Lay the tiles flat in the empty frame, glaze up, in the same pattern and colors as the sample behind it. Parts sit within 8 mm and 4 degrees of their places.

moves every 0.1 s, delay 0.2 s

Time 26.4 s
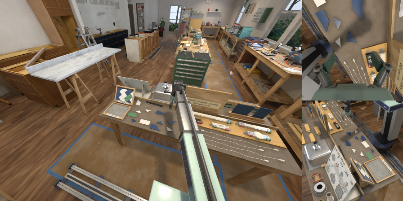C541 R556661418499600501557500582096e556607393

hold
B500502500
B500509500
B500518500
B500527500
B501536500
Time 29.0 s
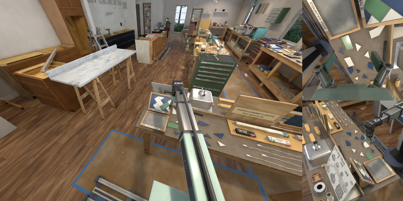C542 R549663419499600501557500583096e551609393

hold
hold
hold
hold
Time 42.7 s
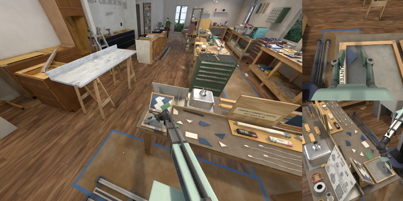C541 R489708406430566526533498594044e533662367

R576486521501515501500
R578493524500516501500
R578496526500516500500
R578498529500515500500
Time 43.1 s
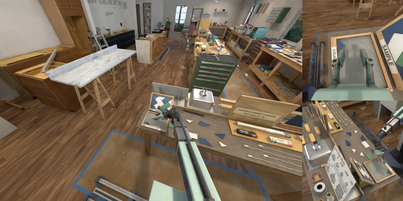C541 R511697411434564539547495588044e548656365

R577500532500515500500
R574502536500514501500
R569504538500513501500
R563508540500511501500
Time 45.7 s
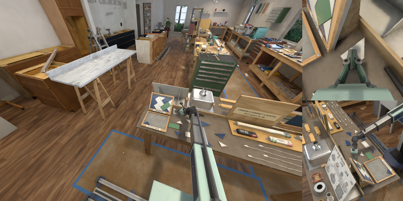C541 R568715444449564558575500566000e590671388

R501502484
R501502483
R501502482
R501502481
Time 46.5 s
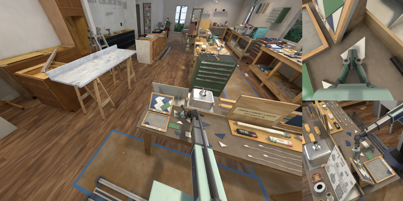C541 R569716434450564558575500566000e590672379

R501502481
R501501483
R501500485
R501497490
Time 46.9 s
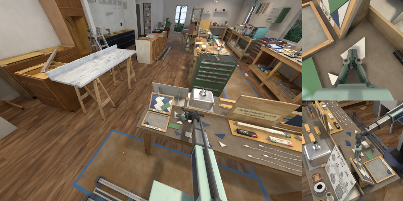C541 R569716429449564558575500566000e591672373

R501494494
hold
hold
R500499500
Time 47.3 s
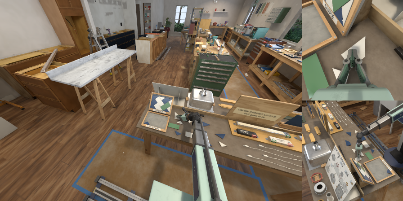C541 R574712427449564557575500566000e595669372

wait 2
R500497500501498498540
R500494500501495496540
R500492500503490492540
R500491500503485489540
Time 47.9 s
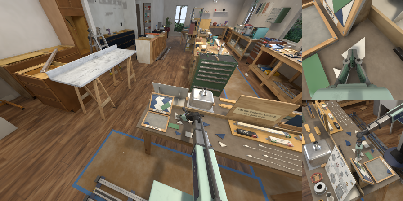C541 R570714425450564558575500566000e591670370

R500490500505478484528
R499488500505474482500
R499486500506470480500
R499486500505469480500
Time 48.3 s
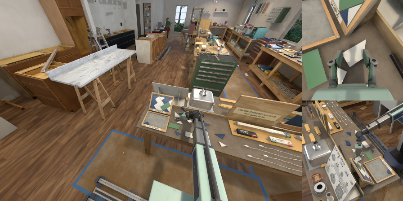C541 R570711425449568552564489576064e591666372

R500486500505468480500
R500487501504467480500
R500488502503467481500
R500490502502466482500
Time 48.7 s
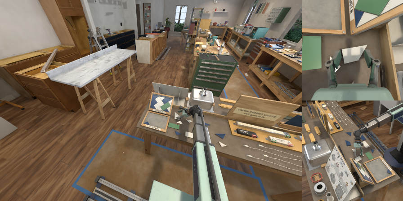C541 R569707425450577539530473591065e591658379

R500493503501466483500
R499496503500465484500
R499498504499465485500
R499501504497464487500
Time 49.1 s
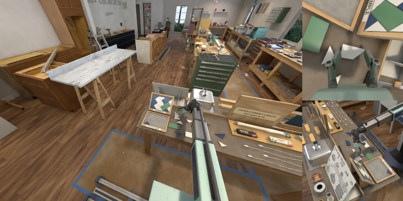C541 R570703425454585526493468594065e588651388

R499503505496464488500
R499505506494464488500
R500505506493464489500
R499507506491464490500
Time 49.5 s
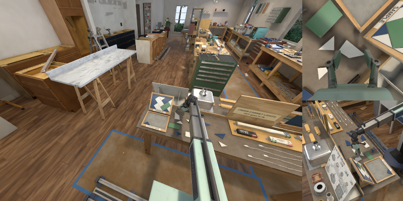C541 R569703427462592507451474583065e584647400

R500508505490465492500
R500509503489466493500
R500508501488469495500
R501507500489474496500
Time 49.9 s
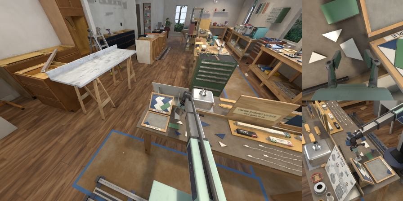C541 R569705428475596487419487558065e577648413

R500506500491480498500
R500504500493486498500
R500502500496492499500
hold
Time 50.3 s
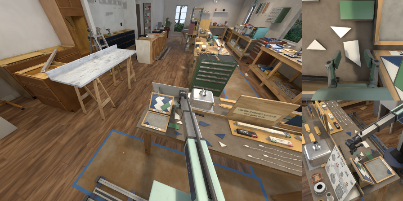C541 R569707429489594469404498528065e571651423

hold
hold
hold
hold
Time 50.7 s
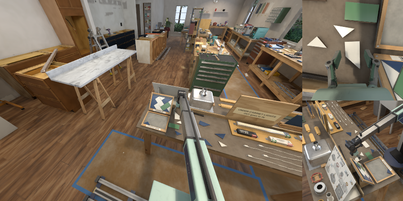C541 R569708429493593463402500519065e570652425

hold
R500506499
R501513499
R501519499
R501521500
R501519500
R500516500
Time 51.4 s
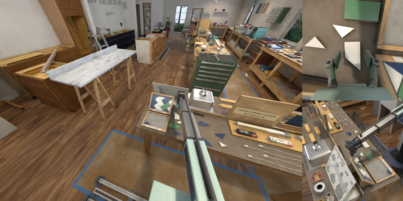C541 R569710429493593463402500519065e570655425

hold
R500505500
hold
hold
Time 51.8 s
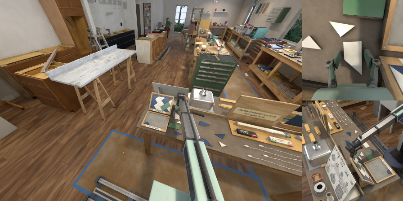C541 R569717429493593463402500519065e570660425

R500500500500500500460
R500500500500500500460
R500500500500500500460
R500500500500500500490
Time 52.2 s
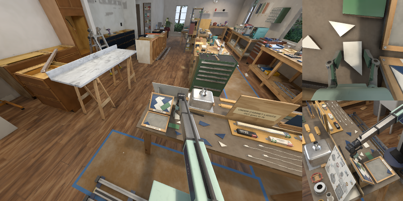C541 R569717429493593463402500519056e570660425

R500500500500500500490
R500500500500500500490
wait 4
R500493500501501500500
R500486500503503499500
R498479499505509496500
R495476497507516494500
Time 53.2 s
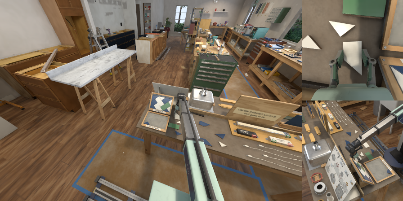C541 R569717429493593463402500519052e570660425

R489474494509524491500
R482474492511530490500
R474478488511534491500
R468483487511536492500
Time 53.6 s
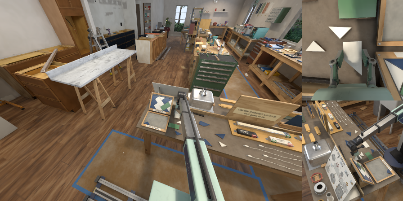C541 R569711428493595469405503530052e569652420

R465488486511537494500
R462492486510537495500
R461496486510537496500
R460498486509538498500
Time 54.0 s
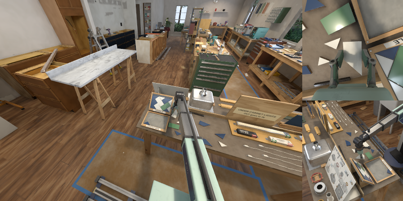C541 R559703424495599486427506568052e560645408

R459500486509538500500
R459500486508538501500
R459501486508538503500
R458501487508538504500
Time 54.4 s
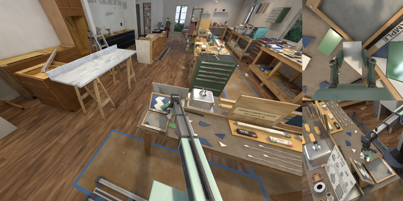C541 R546702420495600499462499592052e548643395

R458501487508538506500
R458500487507538507500
R458500487507538509500
R458501488506538510500
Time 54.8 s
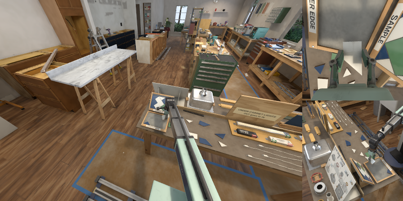C541 R532703415493599510504490599052e537644385

R458501488506537511500
R458502488505537512500
R458503488504536514500
R459505488503535514500
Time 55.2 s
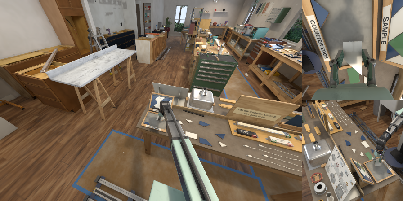C541 R518703411490597521546485588052e527645375

R464507490502532514500
R469508492501527512500
R479509494501521510500
R487509496500515507500
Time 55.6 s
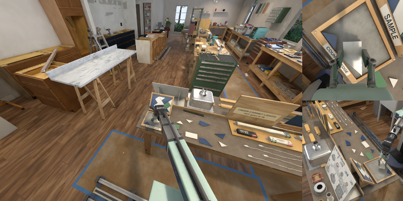C541 R505705407486594530578492562052e518647366

R494506498
hold
hold
hold
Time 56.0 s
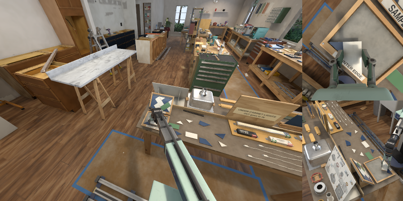C541 R499708406484593534589499545052e514651363

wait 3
R500505499
R501510499500501501500
R501512499
R501510500
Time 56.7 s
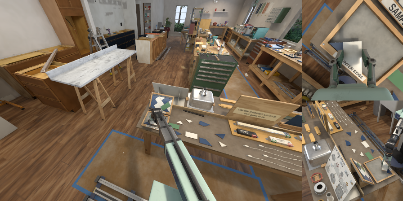C541 R499708406484593533590500545052e514651363

R501509500
R500508500
R499506499
R498504498
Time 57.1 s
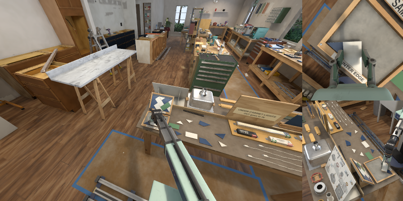C541 R499712406483593534590500544052e515654363

R498503498
hold
hold
hold
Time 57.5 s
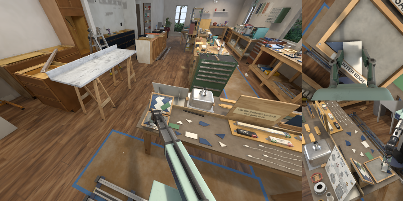C541 R499714405483593534590500544052e514656362

R500500500500500499510
R500500500500500499509
hold
hold
hold
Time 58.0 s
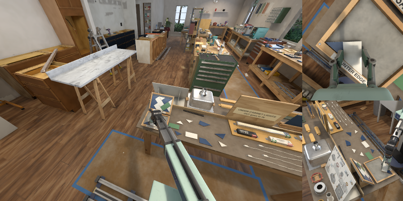C541 R499714405484593534590500544052e514656362

hold
hold
hold
hold
hold
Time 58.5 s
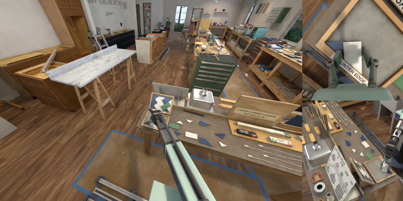C541 R499714405484593533590500544061e514656362

R500493499501498501500
R503485498501496501500
R512477494502492501500
R525473489502489501500
R542477481502485501500
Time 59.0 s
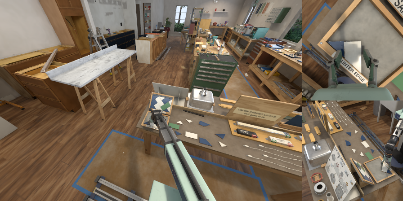C541 R499712405483592534589500545061e515654362

R555482475501483501500
R565490470500482501500
R569496468500482502500
R571500467501482503500
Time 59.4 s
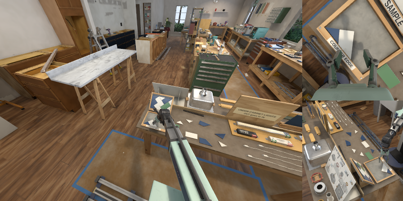C541 R513704399476592532580500560061e527648357

R571502467503483504500
R570502467504483504500
R567503469505485505500
R560505472506487505500
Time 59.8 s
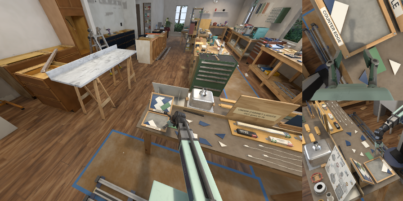C541 R533703389468590528568502573061e550648349

R551507476505489504500
R537509483504491503500
R524510489502494502500
R513508494501496502500
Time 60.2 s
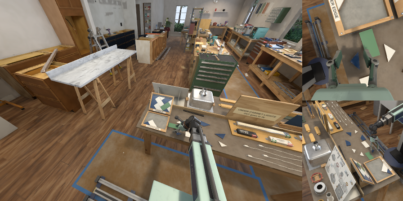C541 R555705379457586528555500584061e571651340

hold
R502502499
hold
hold
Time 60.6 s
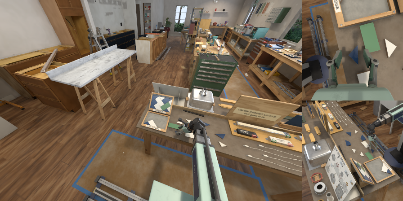C541 R560707377454585527551500586061e578653338

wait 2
R500506501500500499488
R500512501
R500518501
R500521500500501500500
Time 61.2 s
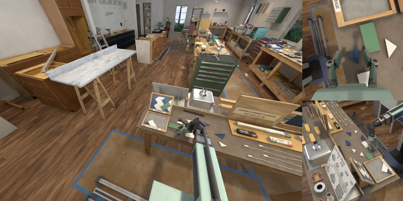C541 R560708377454585527551500586061e578654338

R499520500
R500516500
R500510500
hold
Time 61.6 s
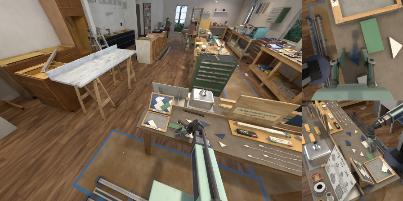C541 R560713377455585527551500586049e578659339

hold
hold
R500500500500500500460
R500500500500500500460
R500500500500500500460
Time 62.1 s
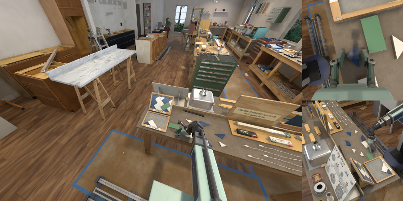C541 R560717377455585527551500586049e578661339

R500500500500500500460
R500500500500500500490
R500500500500500500490
R500500500500500500490
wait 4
R500493500501499499500
R500487500503497497500
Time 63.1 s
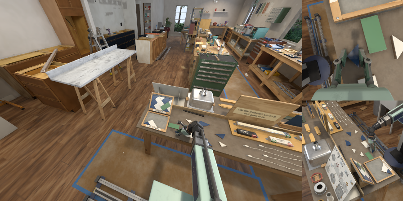C541 R560717377455585527551500586035e578661339

R499483500505490494500
R498485500506484491500
R496486502507476488500
R494487503507471486500
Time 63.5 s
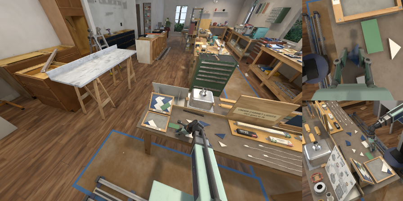C541 R560713377457586528546495589035e577658338

R492488504507467485500
R490489505507466485500
R488491505506465486500
R486492506506464486500
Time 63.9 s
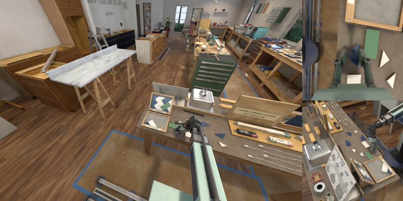C541 R558709378462590522519484597035e573653342

R486494507505464487500
R485495507504463487500
R486496507503463487500
R485497507502463487500
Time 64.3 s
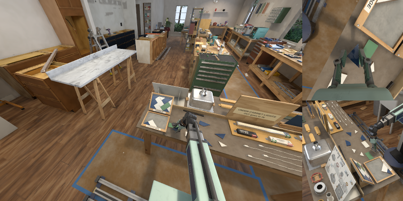C541 R554706380469594515476477594035e567648347

R485498507501463488500
R485499507500463488500
R485499507500463489500
R484499507499463489500
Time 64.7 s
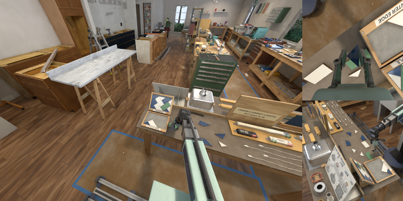C541 R549705382480598505432483572035e558646354

R484499507498463489500
R484499508497463489500
R484500508496463490500
R485500508495463490500
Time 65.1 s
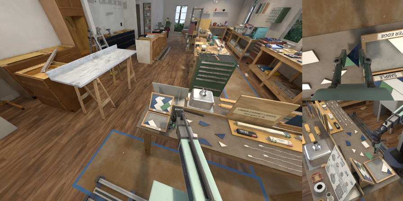C541 R544705384491600499410492542035e549645360

R485501508494463491500
R484501507493462491500
R484501508492463491500
R484501508491463491500
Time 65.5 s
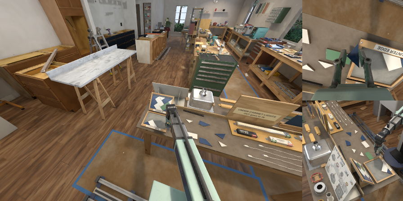C541 R538705387506600492400505496035e538645366

R484501508490464491500
R484501508489464491500
R483501508488464491500
R483501508487464491500
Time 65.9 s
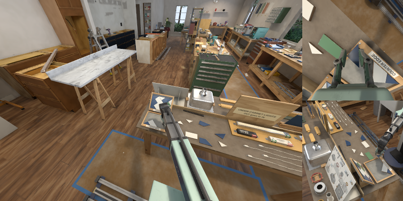C541 R533705390520597487412513454035e527647372

R484501508485465491500
R484502508485467491500
R486503507485470492500
R488504506487475493500
